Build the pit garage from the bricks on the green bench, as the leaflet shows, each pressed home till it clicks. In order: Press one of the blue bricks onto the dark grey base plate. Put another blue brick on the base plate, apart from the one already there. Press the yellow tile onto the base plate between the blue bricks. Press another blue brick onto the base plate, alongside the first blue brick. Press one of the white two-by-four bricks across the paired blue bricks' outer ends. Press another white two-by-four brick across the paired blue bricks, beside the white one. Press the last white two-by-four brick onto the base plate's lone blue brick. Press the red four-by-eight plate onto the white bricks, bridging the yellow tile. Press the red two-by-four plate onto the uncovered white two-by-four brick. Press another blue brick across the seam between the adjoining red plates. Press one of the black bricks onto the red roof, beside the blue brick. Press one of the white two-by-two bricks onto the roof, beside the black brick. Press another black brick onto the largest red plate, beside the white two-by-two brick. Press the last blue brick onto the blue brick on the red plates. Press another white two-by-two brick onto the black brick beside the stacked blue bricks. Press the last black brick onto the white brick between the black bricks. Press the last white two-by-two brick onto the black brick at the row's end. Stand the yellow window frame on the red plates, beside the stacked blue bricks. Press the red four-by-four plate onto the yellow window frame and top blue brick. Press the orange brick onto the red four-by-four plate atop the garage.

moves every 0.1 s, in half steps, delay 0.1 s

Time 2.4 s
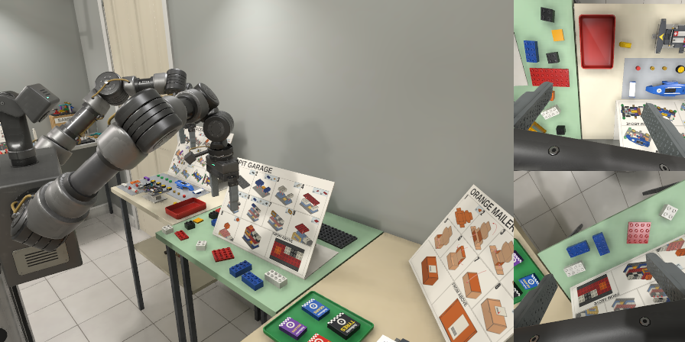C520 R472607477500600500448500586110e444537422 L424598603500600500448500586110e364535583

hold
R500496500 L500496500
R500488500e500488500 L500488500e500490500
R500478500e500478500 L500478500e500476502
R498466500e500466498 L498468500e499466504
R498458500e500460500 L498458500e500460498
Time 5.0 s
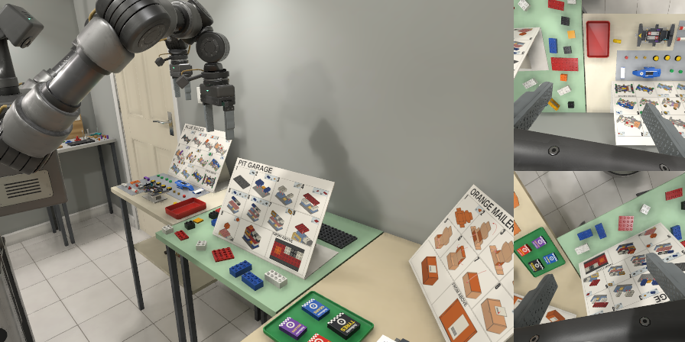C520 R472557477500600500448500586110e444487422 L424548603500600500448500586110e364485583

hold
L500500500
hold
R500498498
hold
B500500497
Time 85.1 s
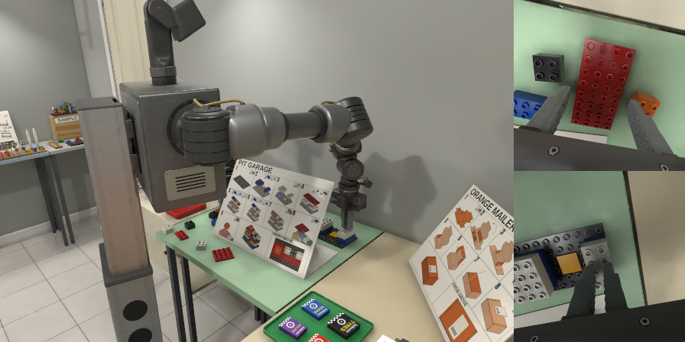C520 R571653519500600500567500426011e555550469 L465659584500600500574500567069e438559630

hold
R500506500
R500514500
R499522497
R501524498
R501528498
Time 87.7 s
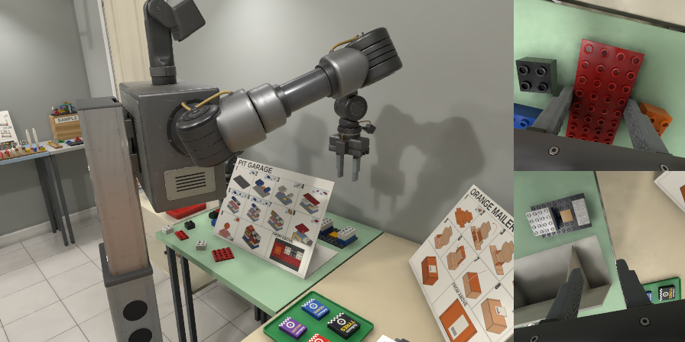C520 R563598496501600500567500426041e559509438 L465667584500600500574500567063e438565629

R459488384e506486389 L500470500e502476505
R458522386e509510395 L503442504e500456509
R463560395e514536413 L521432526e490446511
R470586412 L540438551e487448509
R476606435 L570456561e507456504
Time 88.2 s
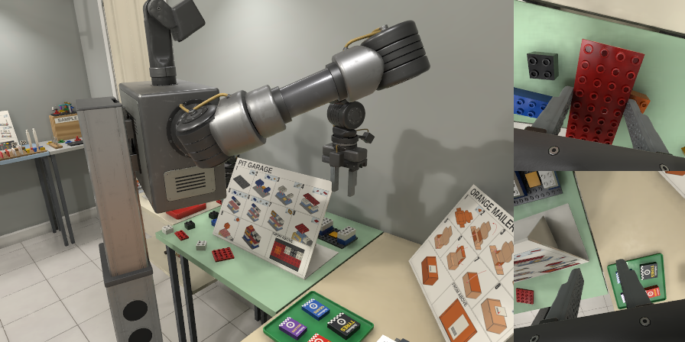C520 R553606468501600500567500426041e562514413 L469654590500600500574500567063e436554631

R481614453 L594476549e541470494
R489616468 L606486501
R493610479 L607488450
R496594485 L604492420
R499570493 L599494413
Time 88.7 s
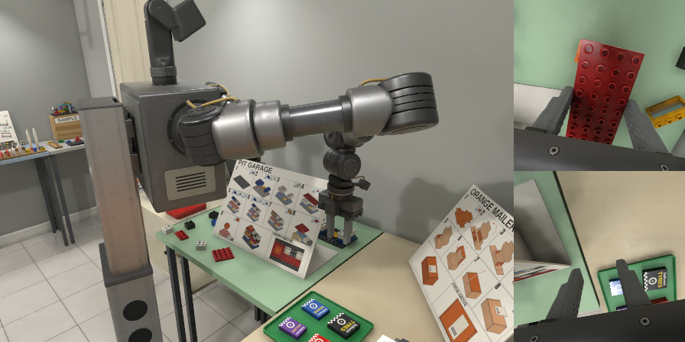C520 R550635460500600499567500426041e567535411 L496650586499600500574501567063e458551623

R499538497 L596496414e609500433
L598496415
L598496415
L599498413
L601498414
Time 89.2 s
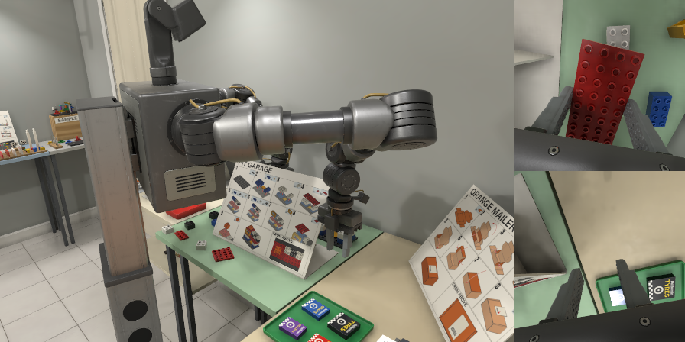C520 R550640460500600500567500426041e567539411 L522649563499600500574501567063e485553602

L598500415e576502399
L596502414
L599502413
L598506415
L597508416
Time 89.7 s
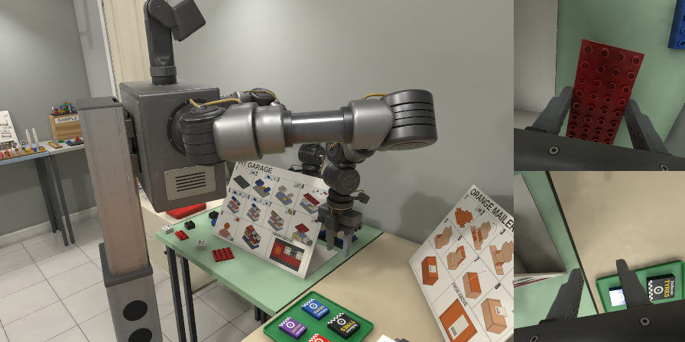C520 R550640460500600500567500426041e567539411 L548650540499600500574501567063e504555572

L581510431
L561512448
L537512469
L518508486
L505506498
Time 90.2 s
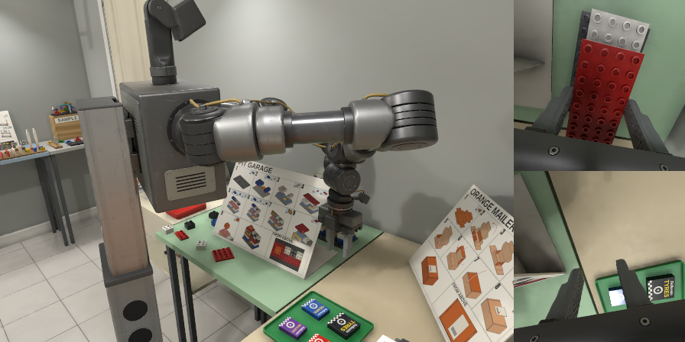C520 R550640460500600500567500426041e567539411 L563652528499600500574500568063e509560545

L502502501
L501500503
hold
L499500502
L499506502
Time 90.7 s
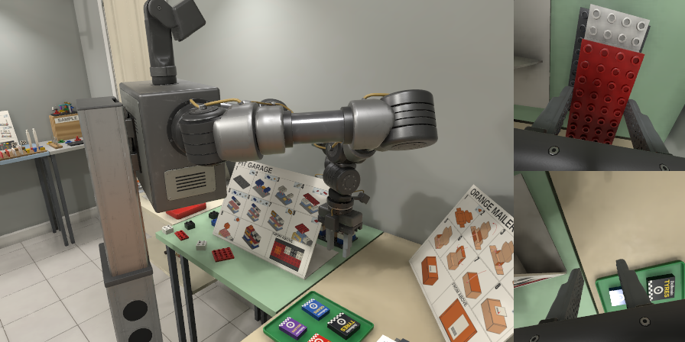C520 R550640460500600500567500426041e567539411 L563653528500600500574500567063e509560544

L499512502
L497514501
L500512500
L500512500
L500510500
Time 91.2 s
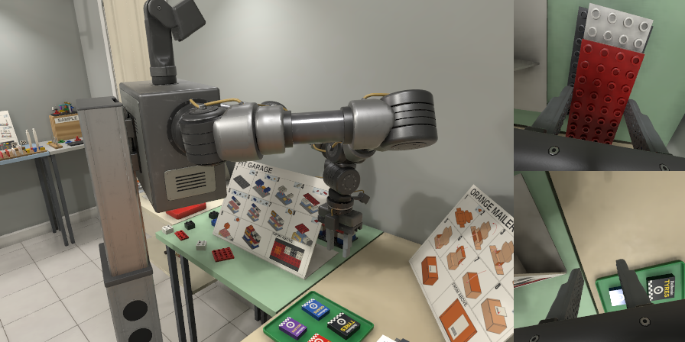C520 R550640460500600500567500426041e567539411 L563655528500600500574500567063e509562543

L500512500
hold
hold
L500512500500500500510
hold
hold
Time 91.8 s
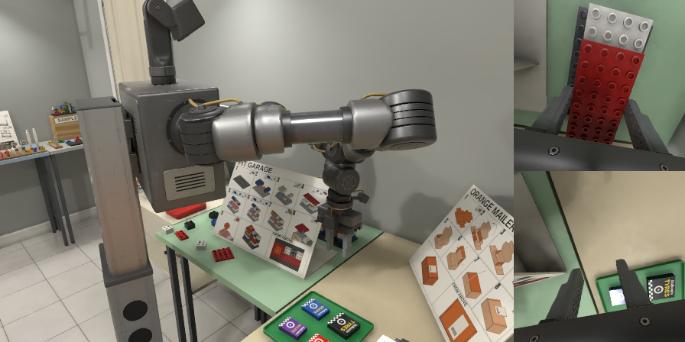C520 R550640460500600500567500426041e567539411 L563656528500600500574500567071e509563542

hold
L499496502
L497480501
L498466499
L500474500
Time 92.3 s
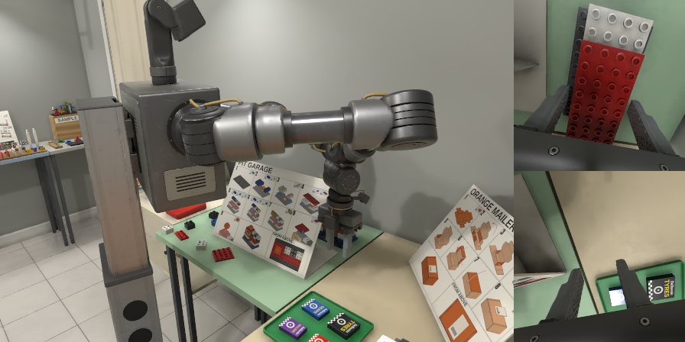C520 R550640460500600500567500426041e567539411 L563653528500600500574500567073e509560545

L500490500
hold
hold
L500498500500500500465
hold
hold
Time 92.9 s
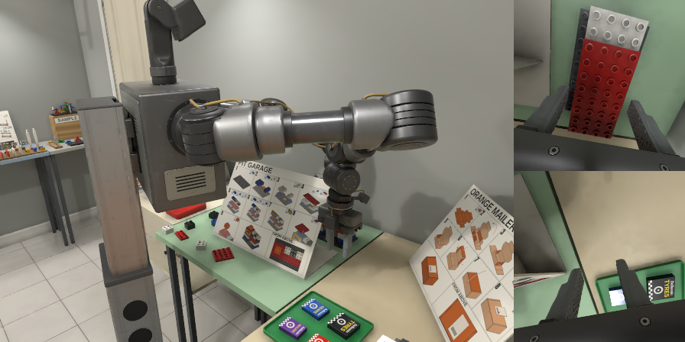C520 R550640460500600500567500426041e567539411 L563652528500600500574500567073e509559545

hold
hold
hold
L498502499
L497506501
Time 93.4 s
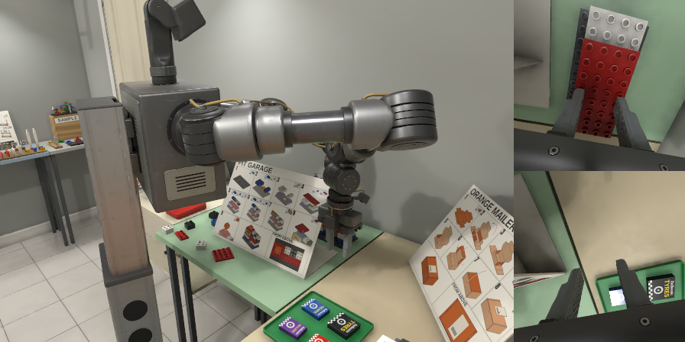C520 R550640460500600500567500426041e567539411 L563652528500600500574500567038e509560545

L499512502
L500520500
L500526500
L500534500
L500542500
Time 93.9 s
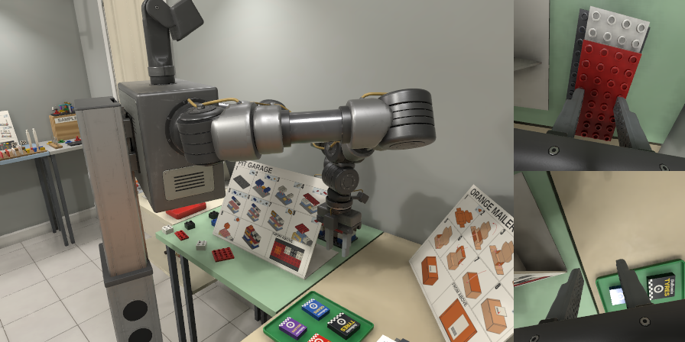C520 R549639460501600500567499426041e567539411 L563653528500600501574499567038e509561543

hold
L500538500
L500520500
L500506500
L500502500
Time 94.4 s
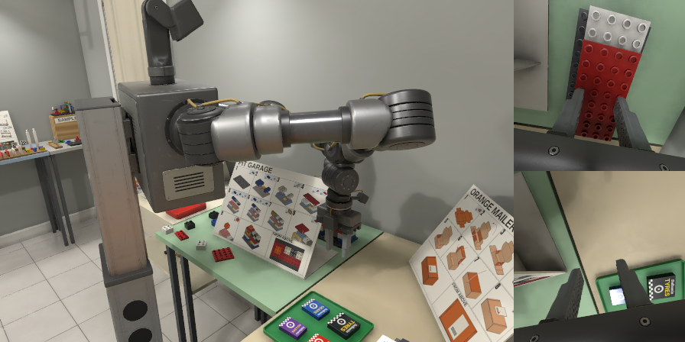C520 R550640460500600500567500426041e567539411 L563654528500600501574500567038e509561544

hold
L498502499
hold
R499496502500502500500 L500498500
R492472507500508500500 L498478504
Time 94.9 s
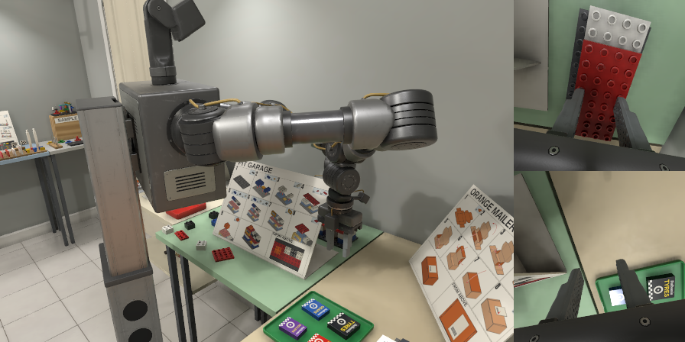C520 R550640460500600500567500426041e567539411 L563653528500600500574500567038e509561544

R482446514500514500500e496454512 L497452510e501456534
R463424531500524500500e496438531 L492428525
R445416549500534500500e493432559 L486418542
R432420565499540502500e488430583 L482416558
R426428577499544502500e482436600 L481422571e482428578
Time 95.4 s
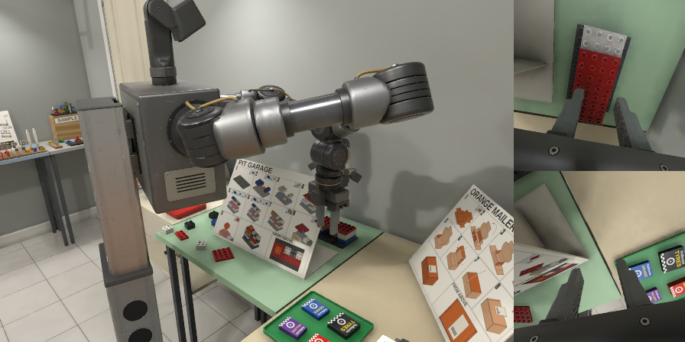C520 R539621470500600501547500412041e565523423 L561636536500600501574499567038e508546559

R420438581499546502500e475442610 L479434574e474436574
R415444581500546500500 L479446574e475444564
R410456569500544500500 L481472562e478460549
R408466555500542500500 L485492548
R421484537499536502500 L492500525
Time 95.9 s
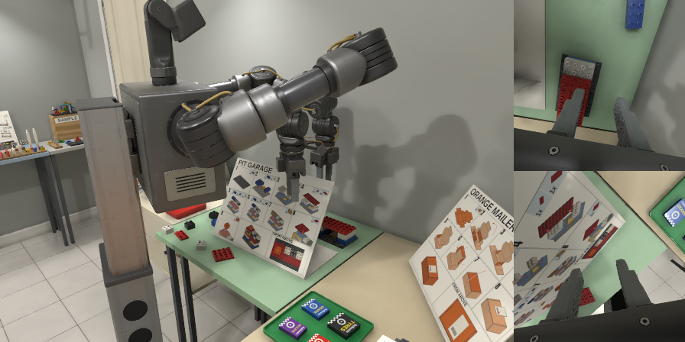C520 R517607489501600500508500400041e555510452 L556625553500600500574500568038e502534575

R439500524501526503500
R466504510501514503500
hold
R498500499500502500500
L500500500
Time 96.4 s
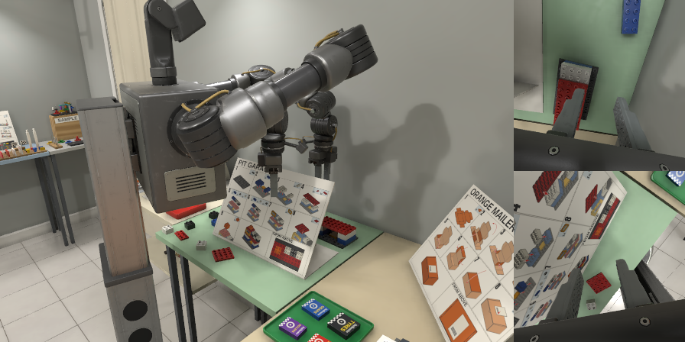C520 R508607492500600500495500400041e552509460 L555625554500600500574500567038e502534575

hold
hold
hold
B499500502
B498500510
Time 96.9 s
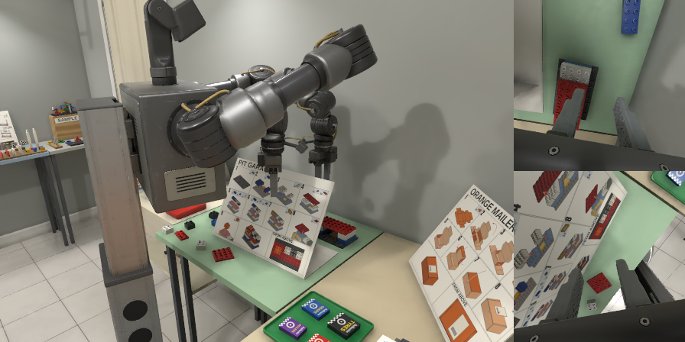C520 R508607492500600500495500400041e551509460 L555625554500600500574500568038e502534575

R500500500 B496500521
B494500531
L495500504 B491500540
B489500550
R497500501500498500500 L497498501 B487499559
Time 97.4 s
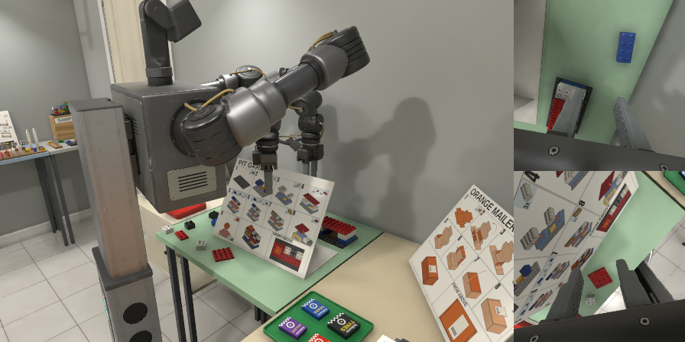C520 R502607500500600500508500400041e549509474 L540625568500600500564500576038e484534582

L497498501 B486499565
B485499570
B484499573
B483499578
B483499578
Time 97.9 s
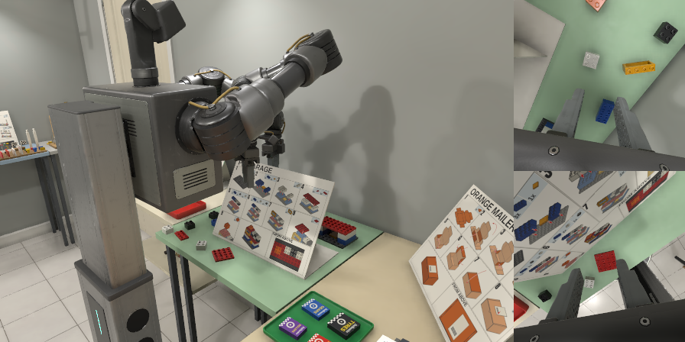C520 R484608515500600500535500406041e537509502 L503625590500600500541500591038e445534589

R497498500 B483499578
L500500500 B483499578
B484499575
B485499570
B487499564
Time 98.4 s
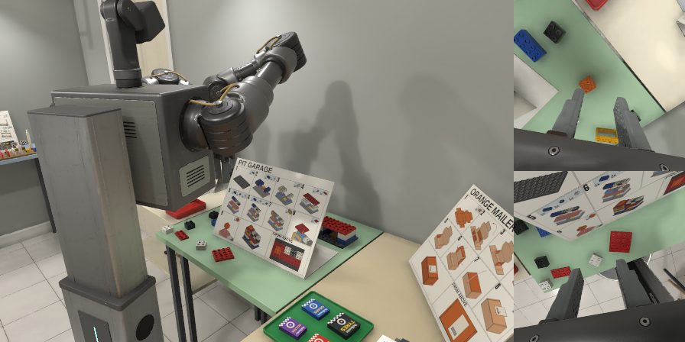C520 R462607524500600500560500420041e516509527 L458625602500600500514500599038e404534584

B488499556
R504502499 L504500499 B489499548
B491499539
B494499529
B496499518
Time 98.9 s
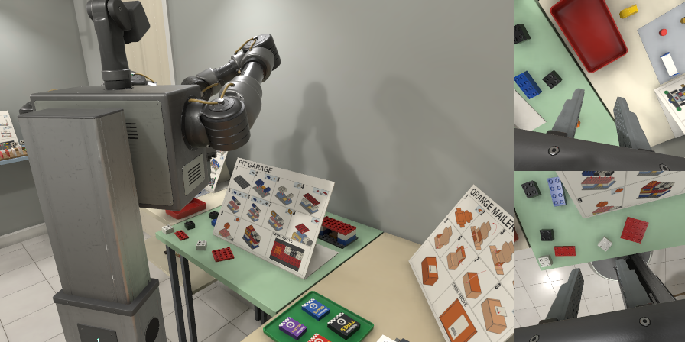C520 R448607526500600500573500432041e501509538 L431625602500600500496500600038e381534575

L504500501 B498499508
R504500499
hold
hold
hold
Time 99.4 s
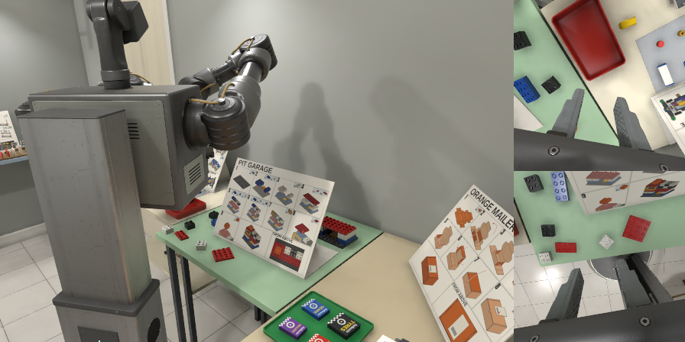C520 R448607526500600500574500433041e500509539 L430625602500600500495500600038e379534574

R483516508500504500530 L479496489500514500503 B500500500
R469536516500508500500 L457498475500530500500
R458562522500510500500 L434510464500546498500
R451580526500512500500 L420528457500554498500
R449596528500514500500 L412540451500560500500
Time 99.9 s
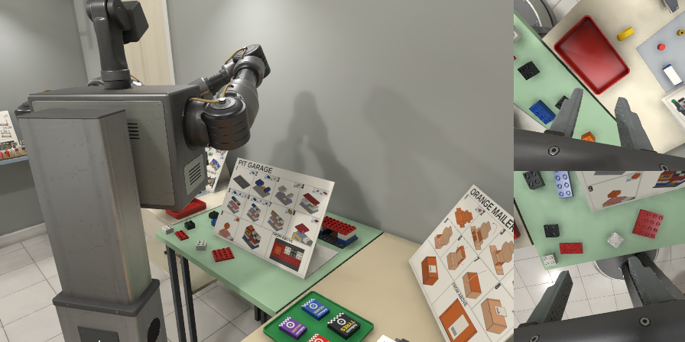C520 R440620530500600499569499428071e491521545 L417627595500600500525500597041e364532577

R449600528502514500500 L414546450500562500500
R453602526502514500500e444586517 L421550453498558500500e433510503
R453602526502514501500e449586510 L428552457498554500500
R457598525502514501500e454584505 L445548468500542500500
R462592521502512501500 L462542478500530500500
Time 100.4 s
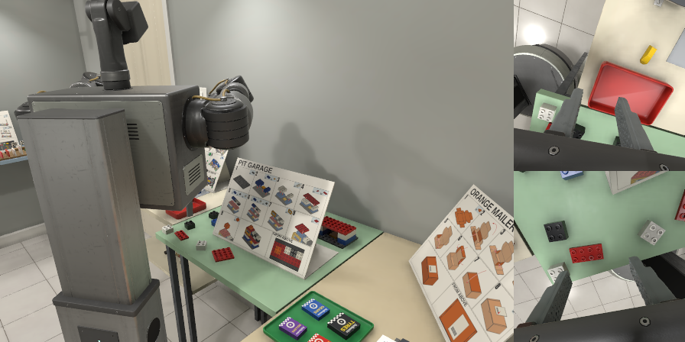C520 R427646537500600500559499420071e477545549 L397640584500600500569500573041e347536578

R471578517500510502500e476584495 L481526488500516500500
R482560510500506500500e492574494
R493534506502504500500
hold
R498500500
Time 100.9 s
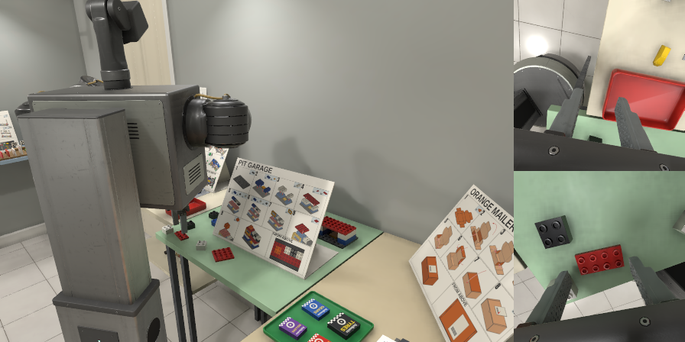C520 R423660540500600500555500416071e474559548 L395644582500600500574500568041e345538578

hold
R500504500
R502526500
R504544499e504544493
R501536498e510548491
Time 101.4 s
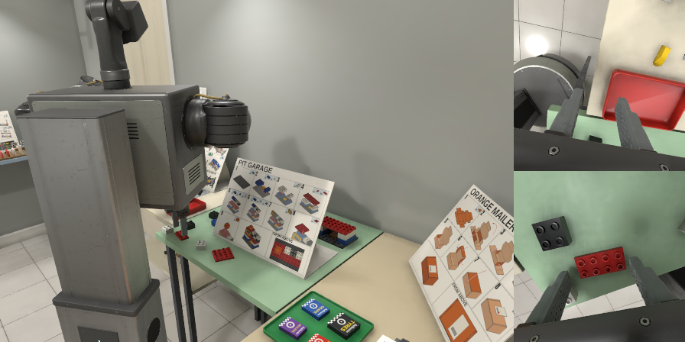C520 R423664540500600500555500416071e474563547 L395644582500600500574500568041e345538578

R500518500e509532494
hold
R500502500500500502460
R500500500500500500460
R500500500500500500460
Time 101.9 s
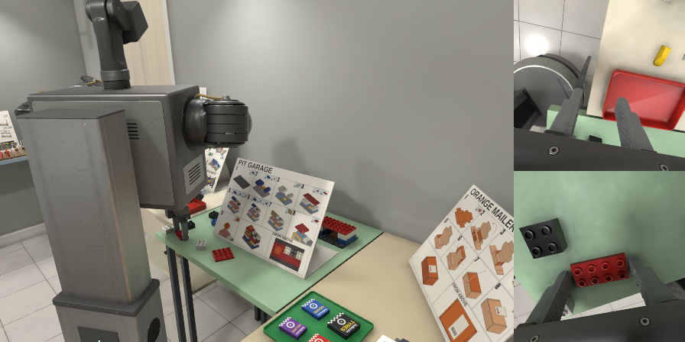C520 R423667540500600500555500416063e475568546 L395644582500600500574500568041e345538578

R500500500500500500460
R502494500500500500490
R502472501500498500490
R509448512500494500490
R534444539500484500500
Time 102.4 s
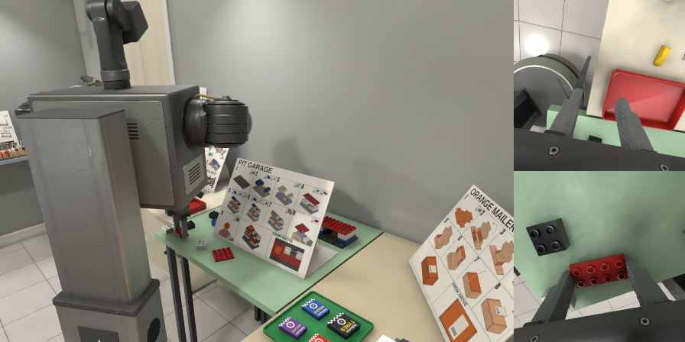C520 R423661541500600500557500418063e476563547 L395644582500600500574500568041e345538578

R559454566500474500500
R576466585498468500500
R581474592500464500500e560454500
R584480595500464500500e553458498
R584484595500464500500e544466496
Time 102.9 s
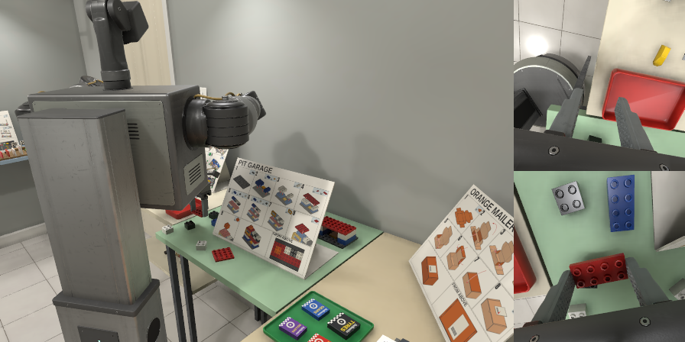C520 R443652562500600500578500437063e492551548 L395644582500600500574500568041e345538578

R584486595502464500500e534470496
R585488597502464500500
R582492596500464500500
R585492597502464500500
R589492588502462500500e504512499
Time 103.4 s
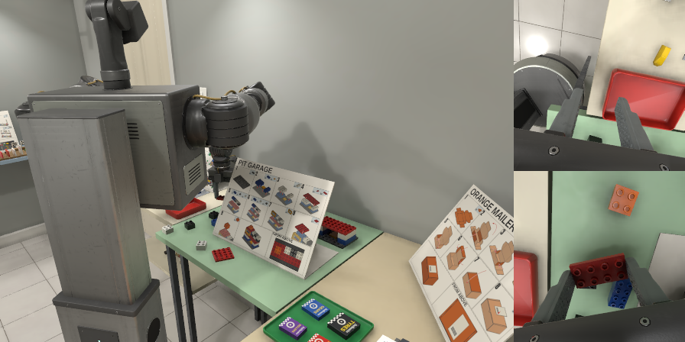C520 R465650588500600499594500466063e497546547 L395644582500600500574500568041e345538578

R597492572502462500500e515520494
R605496520500462500500e554508485
R610498468500460500500e598490473
R606496434502462500500e624478458
R602496420500462500500
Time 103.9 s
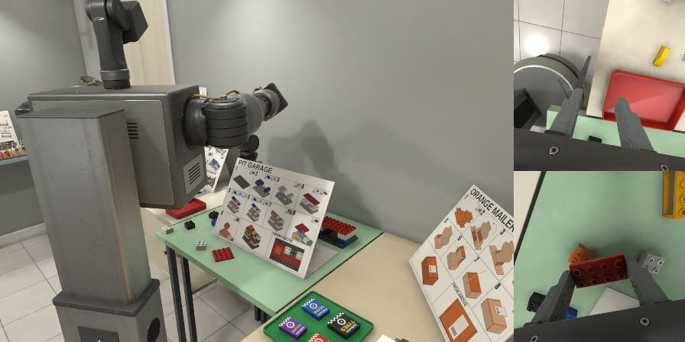C520 R492648590500600500600500501063e515546542 L395644582500600500574500568041e345538578

R598498417499464502500
R598500419498464500500e608494435
R598502419500464500500
R598502419500464500500e597502422
R600502417498464500500e588498420
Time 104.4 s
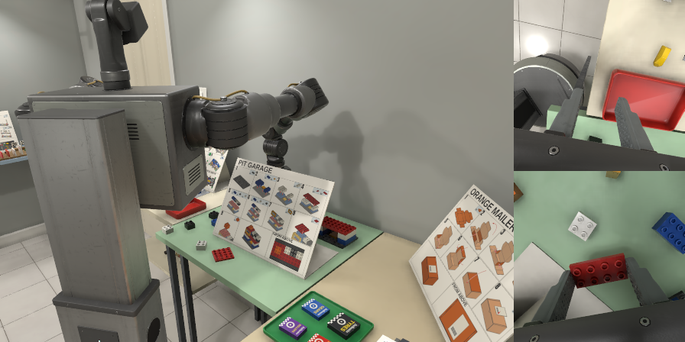C520 R519648569500600501594500534063e543543524 L395644582500600500574500568041e345538578

R599506415498464500500e584508412
R598506419500464500500e575510408
R596510420500466500500e568520404
R579510434500472500500e551514420
R562512450500478498500e531516441
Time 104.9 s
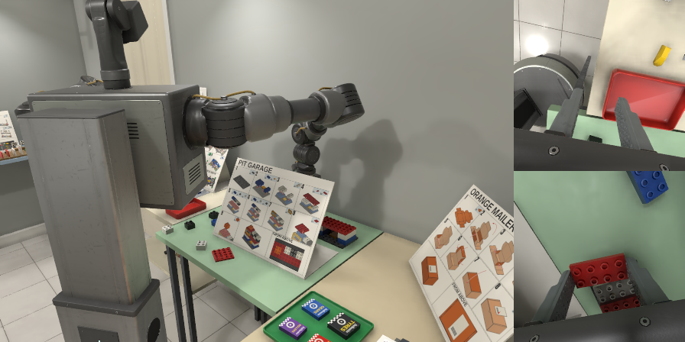C520 R544650548499600501579500562063e562546500 L395643582500600500574500568041e345538578

R536510471500486498500e519516467
R517506486500492500500e510510481
R505504495e504510493
hold
hold
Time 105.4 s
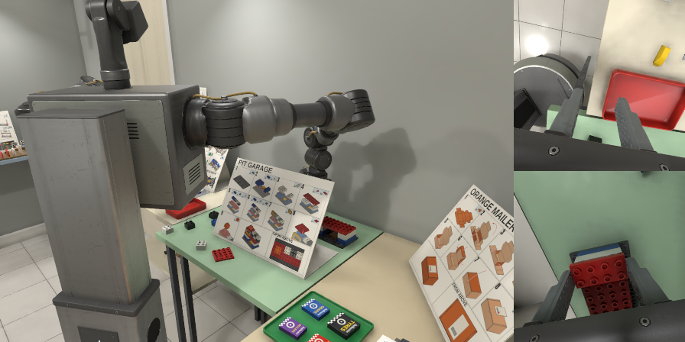C520 R549652543500600500574500567063e565549495 L395644582500600500574500568041e345538578

R500500500
R500500500
R501506498498500500500
R505514495
R505516495
R503512497
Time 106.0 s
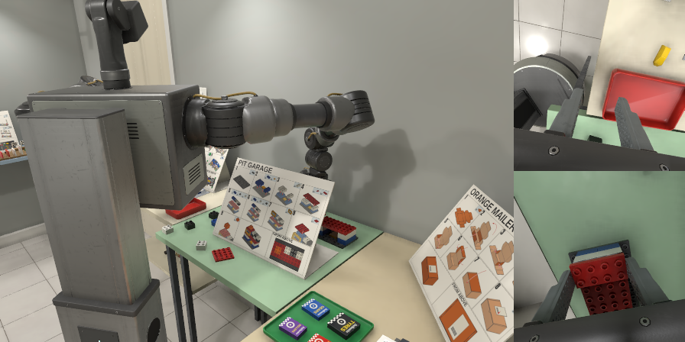C520 R550654543499600499574501567063e565550495 L395644582500600500574500568041e345538578

R502510500
R500510500
hold
hold
R500512500500500500510
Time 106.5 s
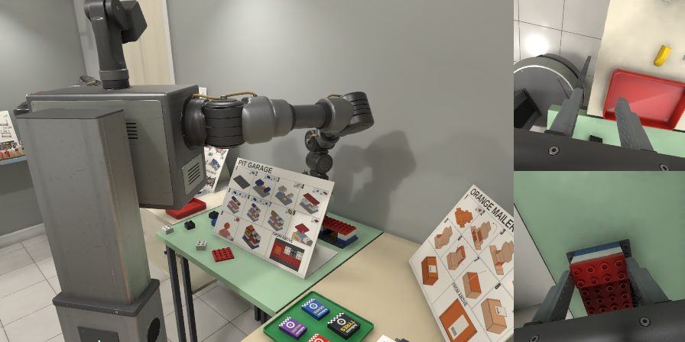C520 R550655543500600500574500567063e565550495 L395643582501600500574499568041e345538578

hold
hold
hold
R500494498
R500480498
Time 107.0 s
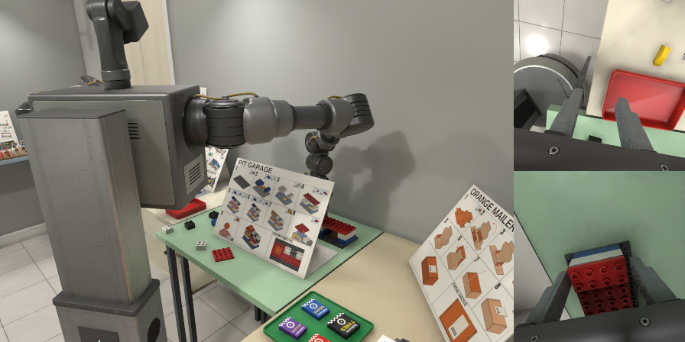C520 R550657543500600500574500567073e565551495 L395644582500600500574500568041e345538578

R500468500
R500474500
R498488500
hold
R500498502
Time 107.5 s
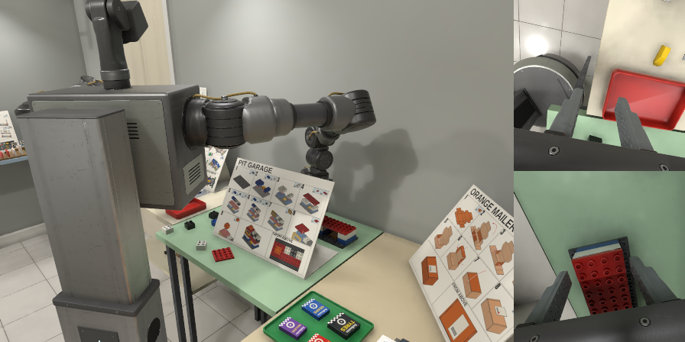C520 R550652542500600500574500567073e565549494 L395644582500600500574500568041e345538578

R500498500500500500465
hold
R500500500
hold
hold
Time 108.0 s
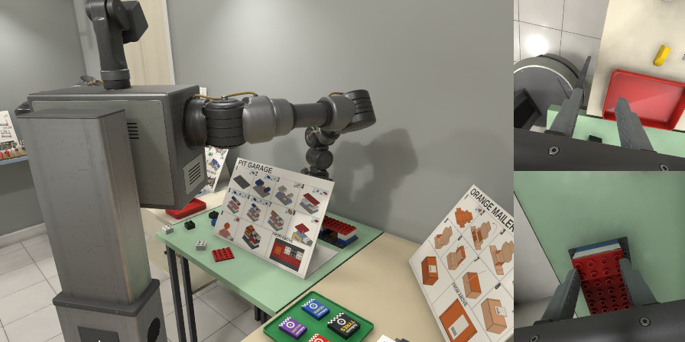C520 R550651543500600500574500567038e565549494 L395644582500600500574500568041e345538578

hold
hold
R500506500
R500514500
R500520500
R500524498
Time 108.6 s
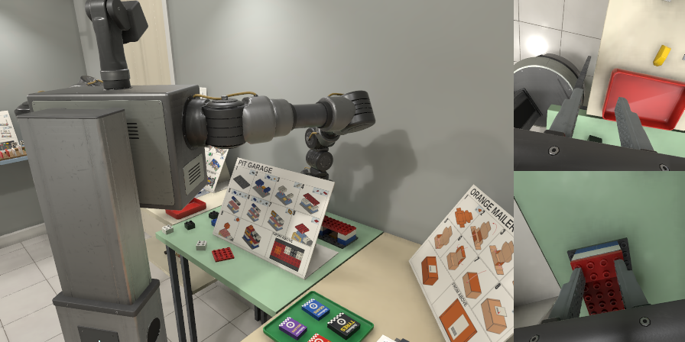C520 R550653543500600500574500567038e565549494 L395643582501600500574499568041e345538578

R500528498
R500524498
R500512498
R500502498
hold
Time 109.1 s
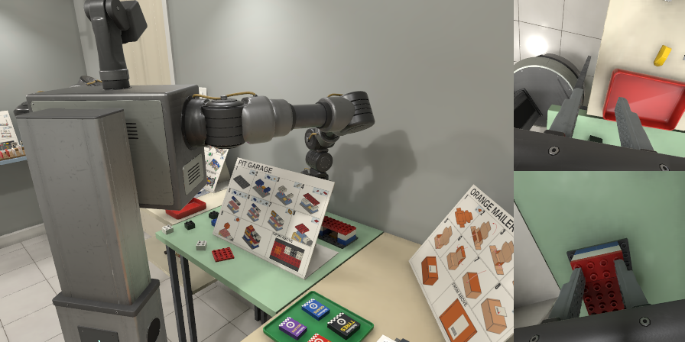C520 R550653543500600500574500567038e565550494 L395644582500600500574500568041e345538578

R500500498
hold
hold
R479494517 L482500504
R457486535 L467500508
